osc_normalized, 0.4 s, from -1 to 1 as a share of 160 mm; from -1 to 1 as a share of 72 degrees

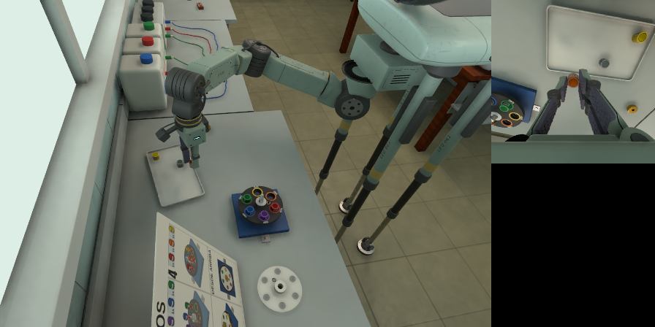R 774 164 917, 1 0 -100, 36 -93 1, 20. Base. Camera 764 739 1541, -16 -65 -75, -98 18 6

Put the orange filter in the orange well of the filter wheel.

[-0.505, 0.310, 0.097, -0.003, 0.002, 0.081, 0.75, 0.000, 0.000, 0.000]
